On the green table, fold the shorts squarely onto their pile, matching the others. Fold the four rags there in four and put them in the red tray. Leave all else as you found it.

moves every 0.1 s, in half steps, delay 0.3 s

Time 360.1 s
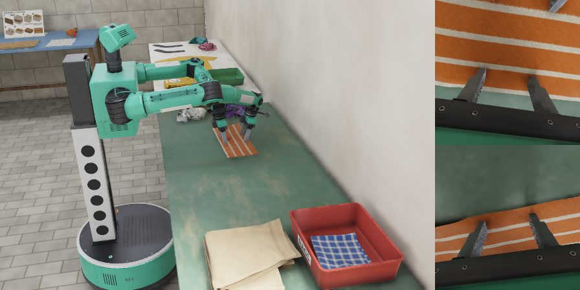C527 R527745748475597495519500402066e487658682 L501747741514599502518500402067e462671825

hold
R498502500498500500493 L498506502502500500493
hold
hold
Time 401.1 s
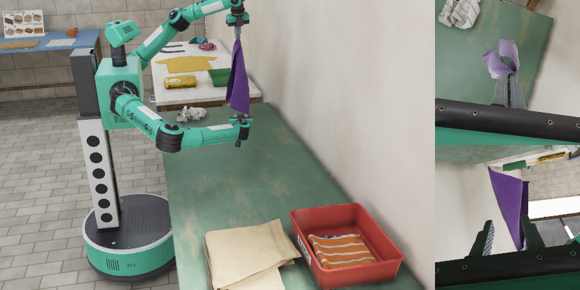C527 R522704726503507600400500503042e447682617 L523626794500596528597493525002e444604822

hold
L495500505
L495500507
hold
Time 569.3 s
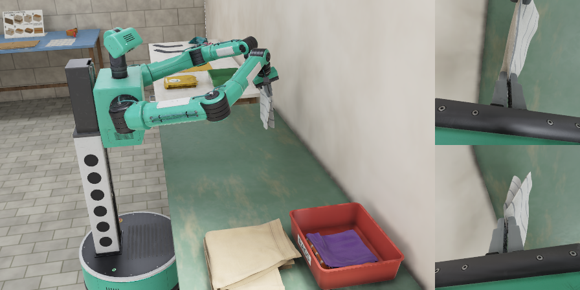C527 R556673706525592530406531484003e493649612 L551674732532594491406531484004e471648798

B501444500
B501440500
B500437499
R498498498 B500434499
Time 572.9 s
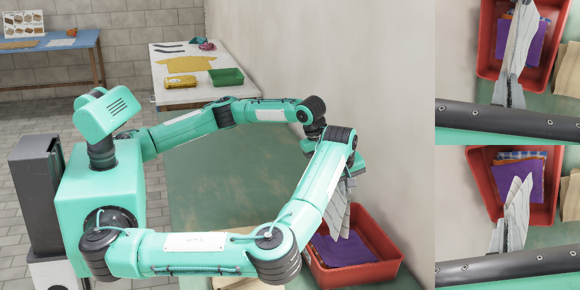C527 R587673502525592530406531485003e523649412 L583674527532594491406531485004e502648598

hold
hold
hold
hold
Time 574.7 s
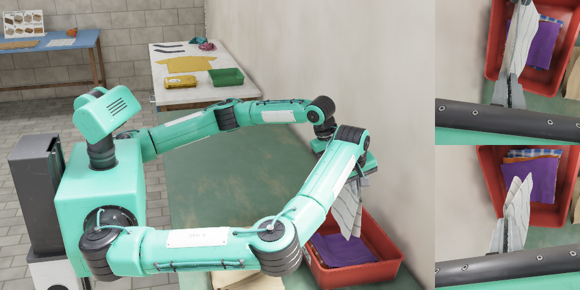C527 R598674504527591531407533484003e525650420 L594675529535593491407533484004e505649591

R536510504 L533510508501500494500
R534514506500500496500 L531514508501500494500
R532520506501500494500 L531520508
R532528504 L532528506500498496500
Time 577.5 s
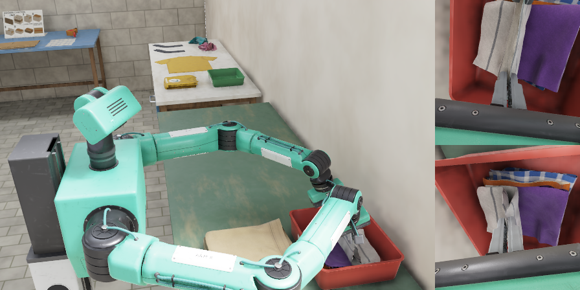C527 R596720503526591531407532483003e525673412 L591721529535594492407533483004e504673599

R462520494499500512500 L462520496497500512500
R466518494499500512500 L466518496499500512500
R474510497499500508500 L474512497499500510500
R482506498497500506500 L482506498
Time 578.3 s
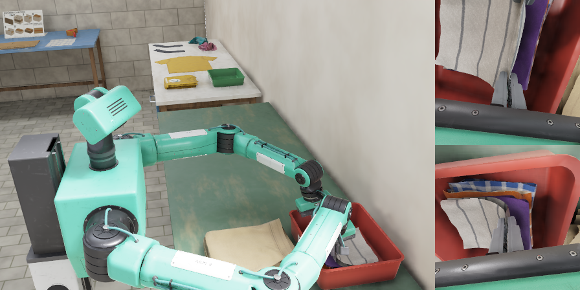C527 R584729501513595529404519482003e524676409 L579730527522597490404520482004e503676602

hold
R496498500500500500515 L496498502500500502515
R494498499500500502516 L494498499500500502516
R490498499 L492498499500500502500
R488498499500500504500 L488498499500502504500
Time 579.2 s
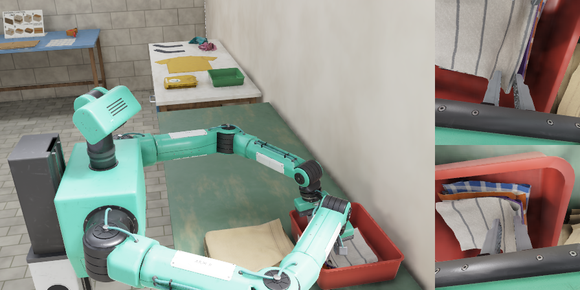C527 R582728501510595528403516481019e523676408 L577730527518598489403516482020e503677602

R484498498497500508500 L484498498497500508500
R484498498499500510500 L484500498499500510500
R486498498499500508500e503498508 L486500498499500508500
R488500499499500508500e503496508 L488498497499500508500
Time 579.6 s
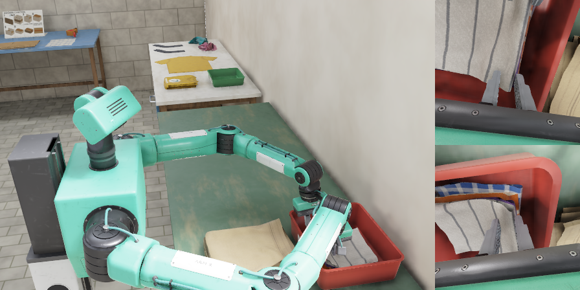C527 R579729501505596527402510481022e524677409 L574730527513598488402510481023e503677602

R490498499499500506500 L490498499497500506500
R492498499500500504500 L492498499
L496498502500500502500
hold
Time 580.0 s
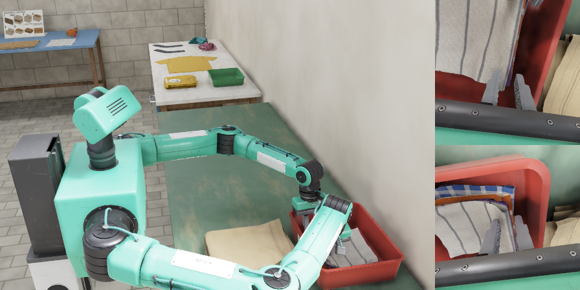C527 R577729500499596526402504481022e524676409 L572730526507599487402504481023e503678601

hold
R500500502 L498502500
R500504502500500502500 L500504500
R500508502 L500508500500500502500
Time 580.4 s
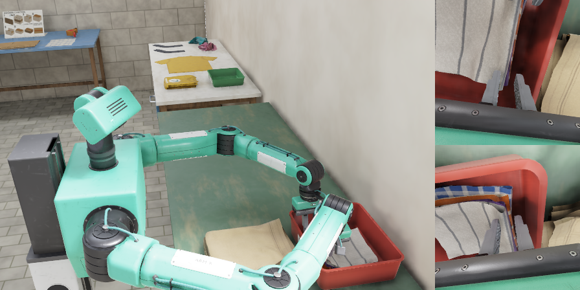C527 R576729500499596526402504481022e524676409 L571730526506599487402503481023e503678601

R502512502498500502500 L502512500
R502514502498500502500 L500516500500500502500
R498516502500500502500 L500516500500500502500
R496516500500500502500 L498514498500500502500
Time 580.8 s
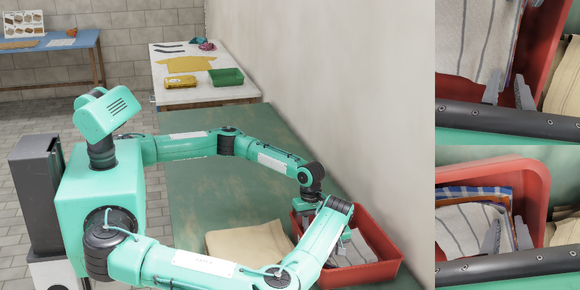C527 R577731501497597526402502481022e524677411 L572733526505599487402502481023e504679600

R498514500500500502500 L498514498500500502500
R498510500 L498510500
R498508502 L498508502
hold
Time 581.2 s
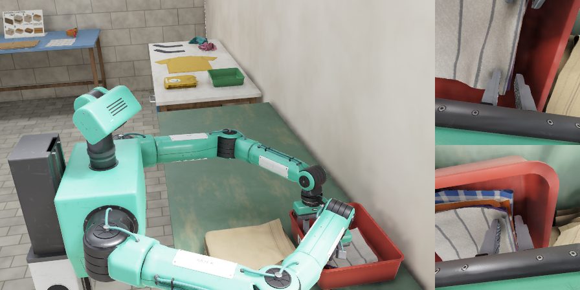C527 R577734501496597525402501481022e524678412 L572736526503599487402501481023e504681599

hold
hold
hold
hold
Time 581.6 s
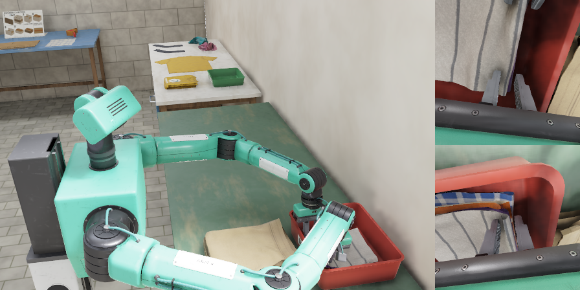C527 R577736501495597525402500481022e524679412 L572737526503599487402500481023e504682599

R498488500 L498488500
R498478500 L498478500e502486496
R498464500 L498464502e504476496
R498454500500502500504 L498454502500500500504
R500442498 L500440504
R502432498500500498504 L500432502498500498507
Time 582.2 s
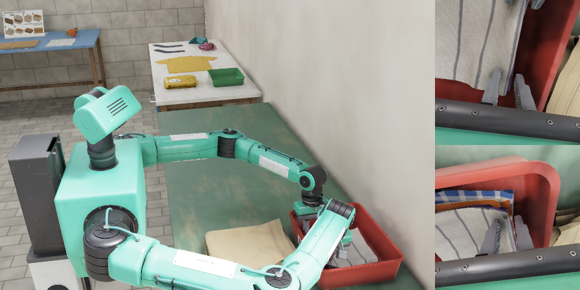C527 R577732501496597525402500481022e524677412 L572734526503599487402501481023e504679600

R506430499500500496500 L502430504500500496500
R506430499500500496505 L504432504500500496504
R510430499500500496500 L507430505500500496500
R512432499501500494503 L511432507501500494504
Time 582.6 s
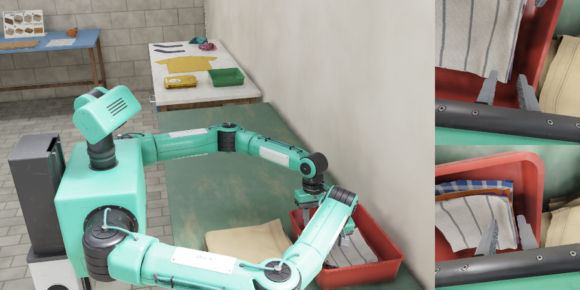C527 R578719500497597526402502482030e525671411 L573721526504599486402502481031e504673600

R512438499501500494500 L511438507e503464490
R510448499500500496500 L509448505500500496500
R510460499 L507460505500500496500
R506472501500500498500 L505474505
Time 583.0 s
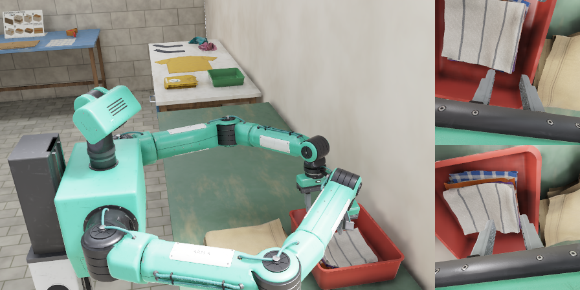C527 R581705500500597526402505482038e525665412 L575707528508599487402505481039e504666600

R502486500 L502486502
L498494500
hold
L498498502
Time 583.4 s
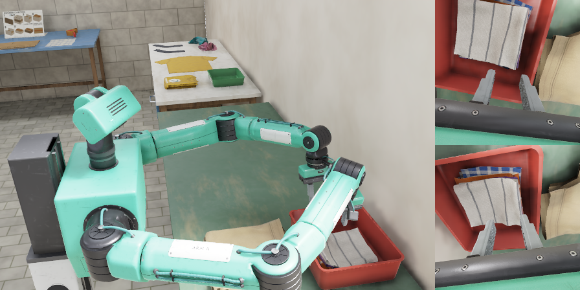C527 R582699500502596526402507482038e525662413 L577701528509599487402507482039e504662599

R496496500500500500504 L498496502500500500504
R494488499 L496488502
R492476497500500500507 L492478501500500500511
R487460492 L485462504
R481448490500502498510 L479448506500502498510
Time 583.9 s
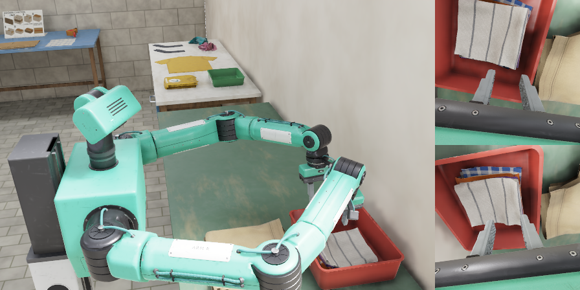C527 R582699500501596526402506482042e525661413 L577701528509599487402507482043e504662599

R475440487 L473438507
R472434485500502500510 L467434506500504500510
R466436482 L463436510e488468515
R462442481500504502508 L461442510500502500507
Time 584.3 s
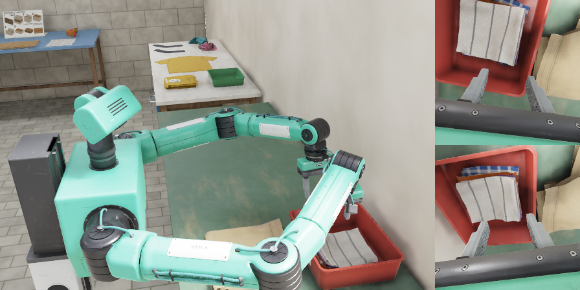C527 R580691498502596526402507482060e523657410 L574692529510599487402507482060e503658601

R460448479 L454448511500500502500
R456450479500500504507 L450452512500500504508
R452454480499500506500 L446456516499500506500
R446456478499500506508 L442458515499502506507
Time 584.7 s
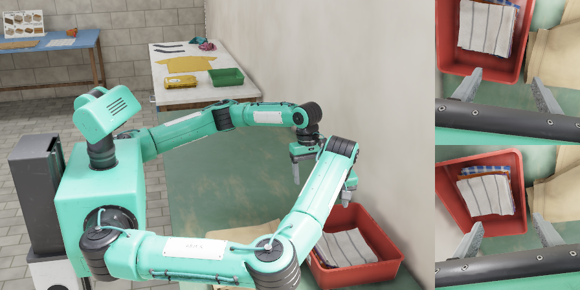C527 R573678494502596526401507484078e521651405 L567680531510599487402507484077e500651605

R442462477500500504500 L436462517499500506500
R440464477500500504505 L432464516499500506506e474474533
R442470479499500506500 L436470517e472470533
R448476482 L442478515500500504500e472474531
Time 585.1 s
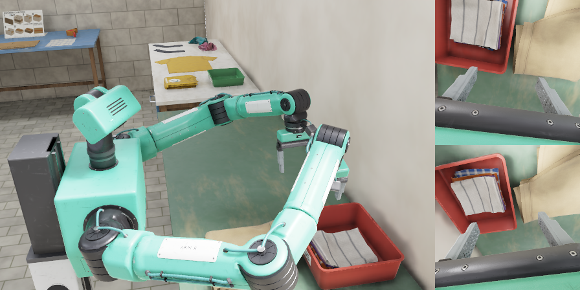C527 R563669489499597526401504484093e518648399 L555671534506599487401504484092e497649611

R461486485500500504500 L454486513e481486522
R473490489 L469490508e488494515
R484494496 L483496504
R494496499500500500503 L494498501500500502503
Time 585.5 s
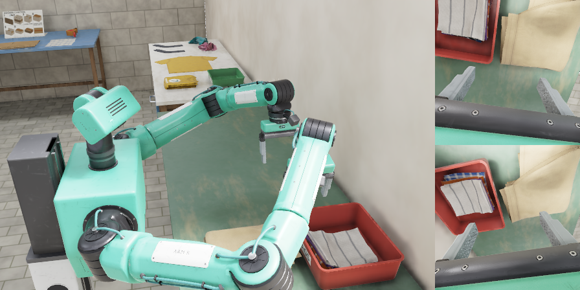C527 R551664484497597526401501485098e514647394 L542665538503599486401501484098e491643618

hold
hold
hold
hold
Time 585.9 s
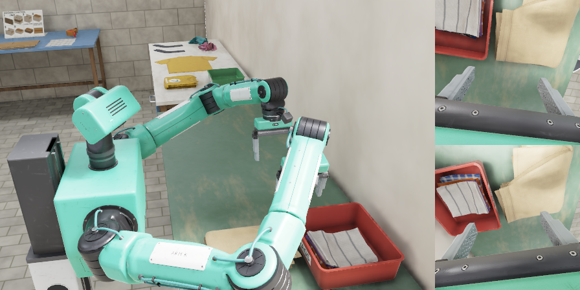C527 R549663484496597525401500485101e514646393 L540665538502599486401500484101e490643619

hold
hold
hold
hold
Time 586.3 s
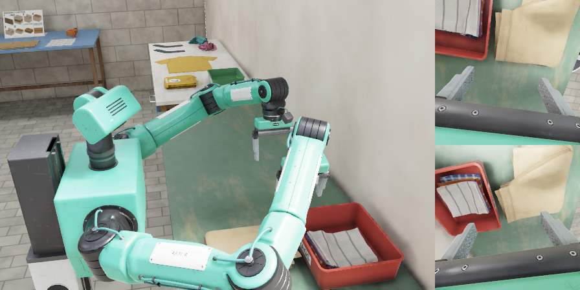C527 R549663484496597525401500485101e514646393 L540665538502599486401500484101e490643619

hold
hold
hold
hold
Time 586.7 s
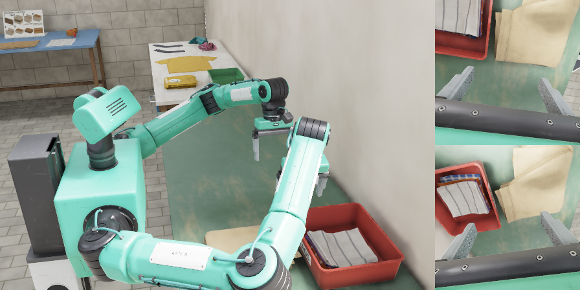C527 R549663484496597525401500485101e514646393 L540665538502599486401500484101e490643619

done
